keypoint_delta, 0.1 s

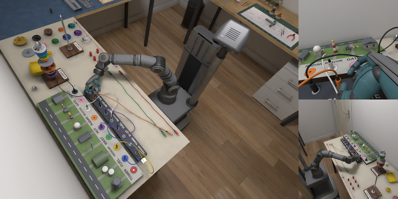R -200 931 604, 27 59 -76, -95 5 -30, 11, tips 15 23 91, 15 56 92, 5 37 62. Base. Camera 987, 11 84 53, 99 -13 0

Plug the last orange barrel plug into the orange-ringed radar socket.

R503455515506501504497501500t500500500i500499500m500500500 B500500500
